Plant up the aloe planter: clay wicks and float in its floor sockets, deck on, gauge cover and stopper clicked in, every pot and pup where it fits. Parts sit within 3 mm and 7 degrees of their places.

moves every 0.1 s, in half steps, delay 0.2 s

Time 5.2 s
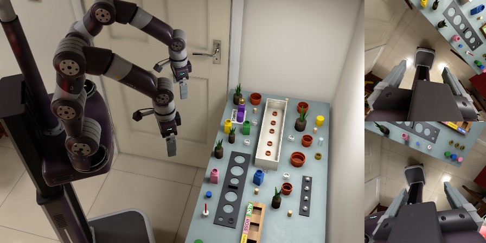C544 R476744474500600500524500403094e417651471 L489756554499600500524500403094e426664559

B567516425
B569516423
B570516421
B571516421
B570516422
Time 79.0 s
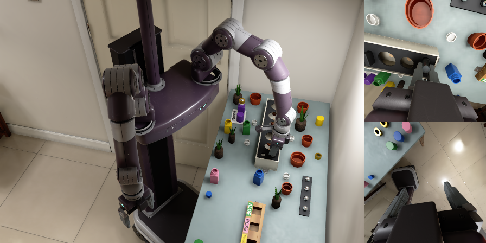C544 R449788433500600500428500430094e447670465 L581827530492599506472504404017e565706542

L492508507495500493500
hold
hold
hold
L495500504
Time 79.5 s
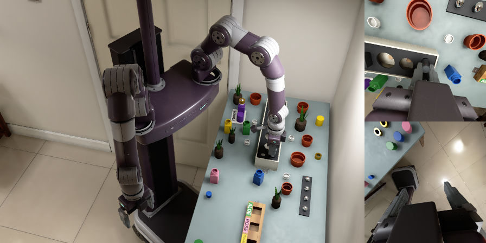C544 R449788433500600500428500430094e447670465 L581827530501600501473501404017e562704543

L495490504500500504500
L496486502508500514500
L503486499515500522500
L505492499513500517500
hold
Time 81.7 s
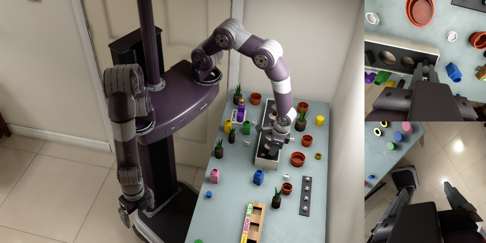C544 R449788433500600500428500430094e447669465 L581827530489599508472505404017e565706542

L503504499
L502506501
L500506500498500499500
L496506502494500494500
L495508504491500488500
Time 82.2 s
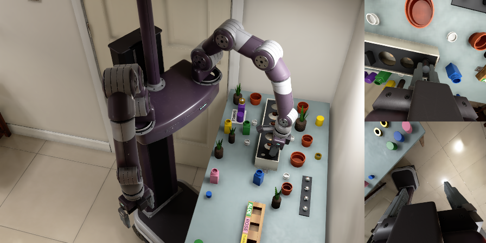C544 R449788433500600500428500430094e447669465 L581827530488599509472505404017e565706541

L493508505488500484500
L492508507489500487500
L492508507495500493500
L493508505500500500500
hold
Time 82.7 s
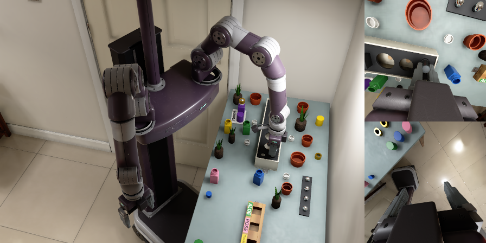C544 R449788433500600500428500430094e447670465 L581828530500600500473500404017e563704543

hold
L494498506
L494490506502500504500
L499486502508500514500
L504486498515500522500
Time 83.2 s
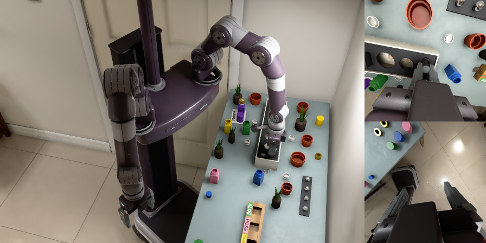C544 R449788433500600500428500430094e447670465 L580827530499600501472500404017e562703543

L503492499512500519500
hold
hold
hold
hold
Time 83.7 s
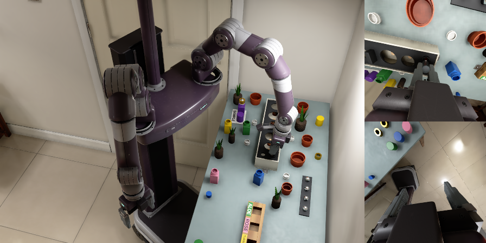C544 R449788433500600500428500430094e447669465 L581825530487599508472505404017e565704542

hold
hold
L499504502501500498500
L496510502
L495510504
L495508504
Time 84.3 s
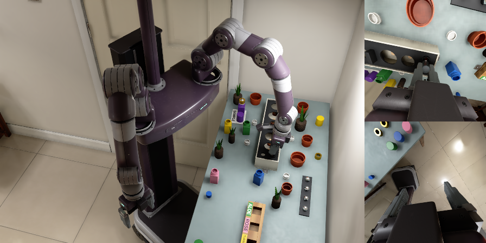C544 R449788433500600500428500430094e447669465 L581826530488599509472505404017e565704542

L498510503
hold
L499508502
L499506502
hold
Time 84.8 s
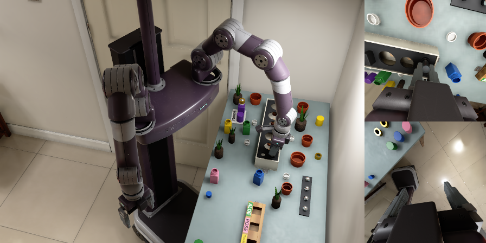C544 R449788433500600500428500430094e447669465 L581827530489599508472505404017e565706541

L498506503498500499500
L495508504496500495500
L494508506493500489500
L493510508490500485500
L492510507489500487500
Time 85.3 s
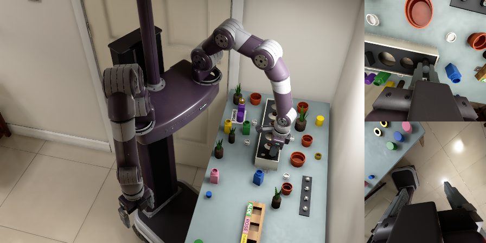C544 R449788433500600500428500430094e447669465 L581827530491599507472504404017e565706541

hold
L494508506498500499500
hold
hold
hold
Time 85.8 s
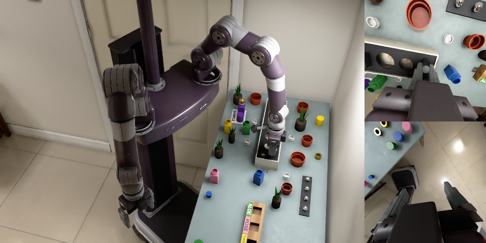C544 R449788433500600500428500430094e447670465 L581827530501600500473500404017e563704543

hold
hold
L495506504
hold
L494504503
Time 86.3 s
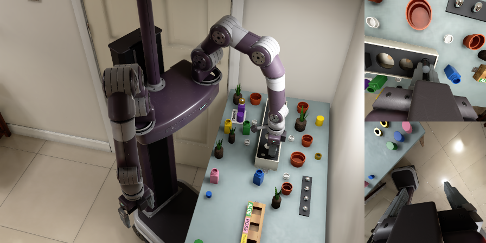C544 R449788433500600500428500430094e447669465 L581827530501600500473500404017e563703543

hold
L493504505
L494506506
L496504507
hold
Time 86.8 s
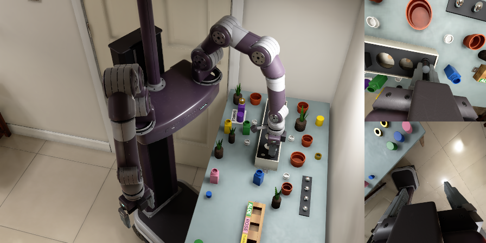C544 R449788433500600500428500430094e447669465 L581827530501600500473500404017e562703543

L499504506
L500506504
L503506502
L503504499
hold
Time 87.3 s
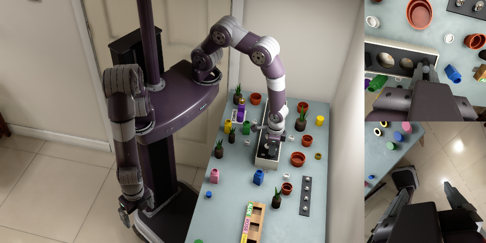C544 R449788433500600500428500430094e447669465 L581827530500600500473500404017e563703543

L502504497
L499504497
L497504498
L495504501
L492506502
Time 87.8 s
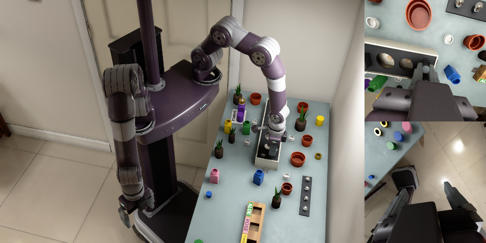C544 R449788433500600500428500430094e447669465 L581827530500600500473500404017e563704543

L491504504
L490504506
L493504505
L492504507
L493504508
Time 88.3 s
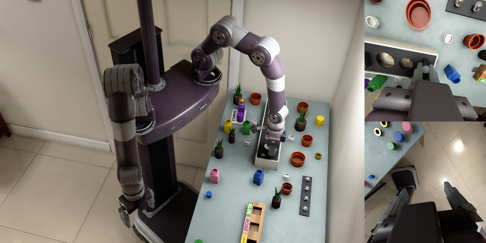C544 R449788433500600500428500430094e447669465 L581827530501600500473500404017e562703543

L494504510
hold
L498504508
L502504508
L505506507
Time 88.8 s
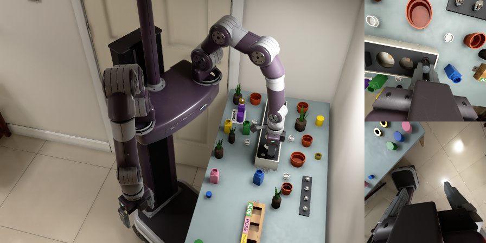C544 R449788433500600500428500431094e447669465 L580827530501600500472500404017e562703543

hold
L505504503
L508504502
L509504501
L507504500
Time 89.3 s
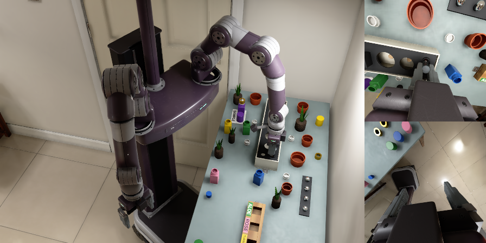C544 R449788433500600500428500430094e447669465 L581827531500600500473500404017e563704544

hold
L500504500
hold
hold
L499504502
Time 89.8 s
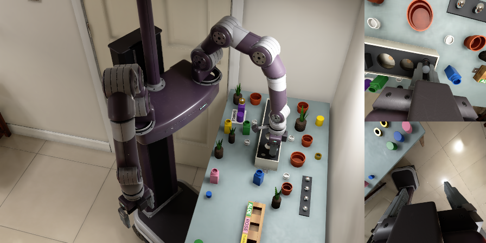C544 R449788433500600500428500430094e447669465 L582827530500600501473501404017e563704543

hold
hold
L498504499
L498504496
L497504498
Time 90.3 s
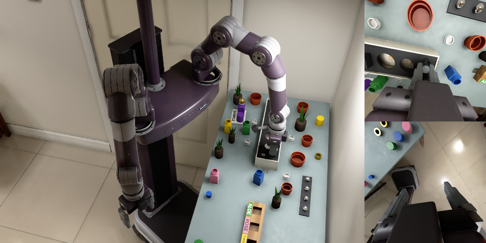C544 R449788433500600500428500430094e447669465 L582828530500600501473501404017e563704543

L498504503
hold
hold
hold
L498504503
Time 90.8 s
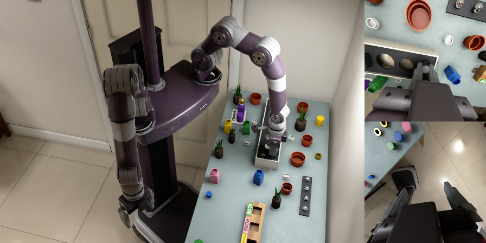C544 R449788433500600500428500430094e447669465 L582828530500600500473500404017e563704543

L498504503502502501500
hold
hold
hold
L497504501
L494504499
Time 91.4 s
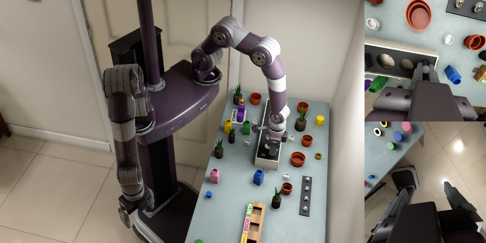C544 R449788433500600500428500430094e447669465 L582828530500600501472501404017e563704543

L492504498
hold
L491504499
hold
L489504498
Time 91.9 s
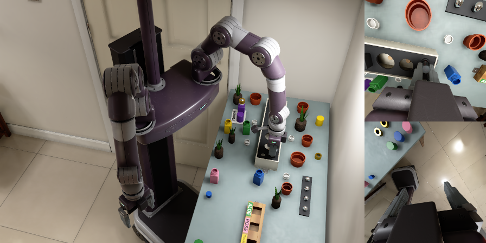C544 R449788433500600500428500430094e447669465 L581828530500600501472501404017e563704542

L488504497
L485504498
L488504500
L492504502498500503500
L494504506
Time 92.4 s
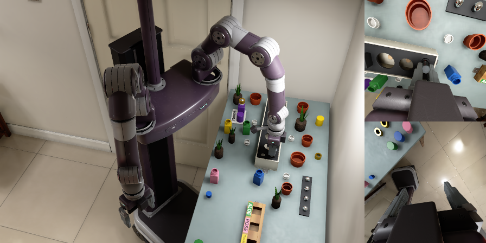C544 R449787433500600500428500430094e447669465 L581828530502600501472502404017e562704542

L498504508
L500502507501498503500
hold
L501504505
hold
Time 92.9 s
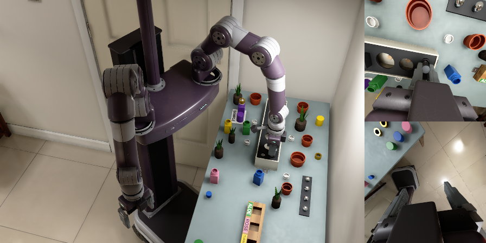C544 R449788433500600500428500431094e447669465 L581828530500600500473500404017e563704543

L498504503
hold
L497504501500502500500
hold
hold
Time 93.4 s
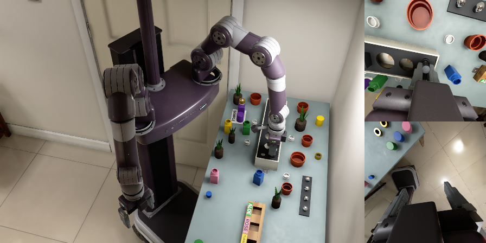C544 R449788433500600500428500430094e447669465 L581828530500600500473500404017e563704543

L498504503
L496504502
hold
L494504503
L494504506
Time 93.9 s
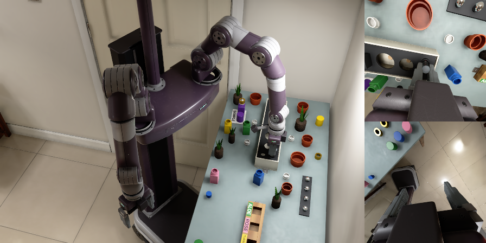C544 R449788433500600500428500430094e447669465 L581828530500600500472501404017e563704543

L493504508
L493504508
L492504509
L493504512
L494504515
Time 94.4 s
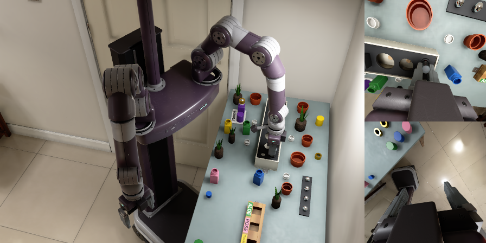C544 R449788433500600500428500430094e447669465 L581828530501600500472500404017e563703543

L495504516
L496504514
L498506508501500503500
L499506506499500502500
L498506503499500502500
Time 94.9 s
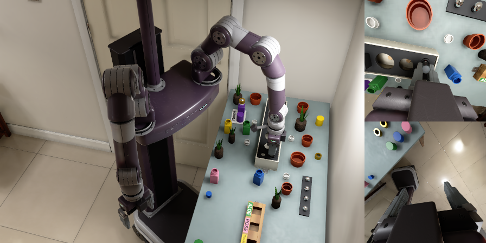C544 R449788432500600500428500431094e447669465 L581828530501600499472499404017e563703544

L499504502499500502500
L498502499
L498500499500502500500
L498500499
L498502499
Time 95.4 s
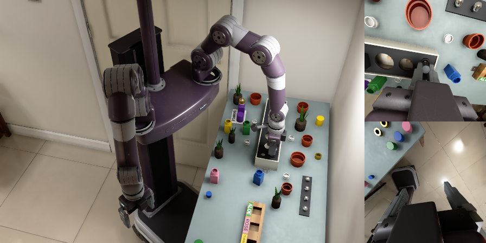C544 R449788433500600500428500430094e447670465 L581828530500600497472497404017e563704545

L499502502
L502504504
hold
L504504505
L505504503
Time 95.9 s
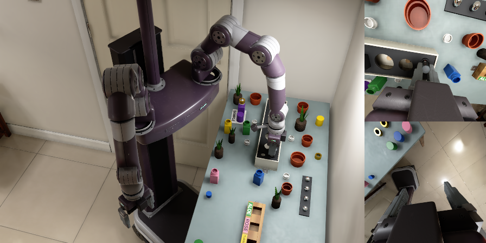C544 R449788433500600500428500430094e447669465 L581828530499600497471497404017e563704544

L507502504
L501502503
L497504501
hold
hold
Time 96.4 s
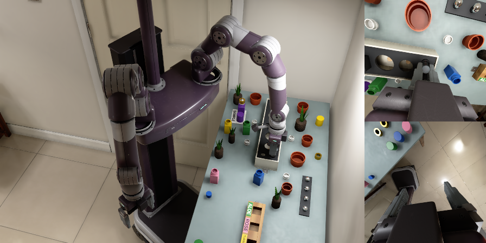C544 R449788433500600500428500430094e447669465 L582828530500600497471498404017e564704545

L496504502
L498504503
L498504503499502502500
hold
hold
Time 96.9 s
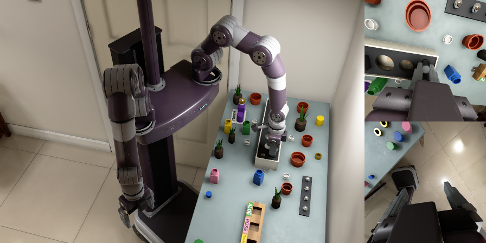C544 R449788433500600500428500430094e447669465 L582828530500600497471497404017e563704544

L499504502
hold
L498504499
L499504497
L500502496
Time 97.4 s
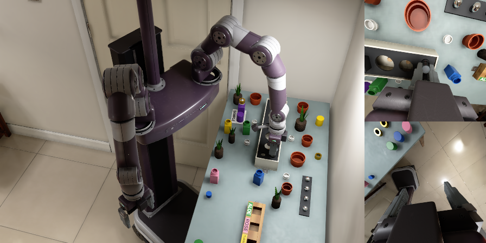C544 R449788433500600500428500430094e447669465 L582828530500600497470497405017e564704545

hold
L500504496
L500504496
L499504495
L499502495
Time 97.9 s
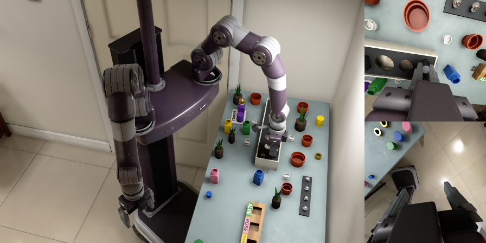C544 R449788433500600500428500430094e447669465 L582828530500600498470498405017e563704544

L498502492
L496502491
L494504490
L494502494499500502500
L496502500502502501500
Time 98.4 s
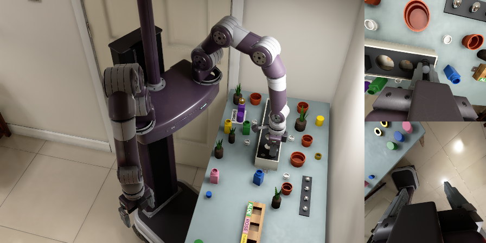C544 R449787433500600500428500430094e447669465 L582828530500600498471499404017e563704543

L496502502504500500500
L498502503504500500500
L500498504
L501496505
L503496506
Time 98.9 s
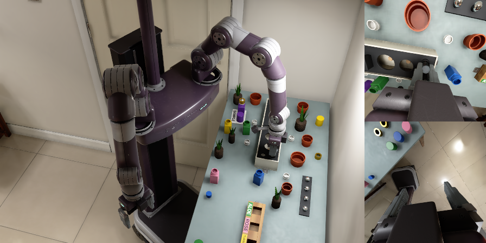C544 R449788433500600500428500431094e447669465 L582828530501600502470502405017e563704542

L502500504
L499504502
L499504502
L499506502
hold
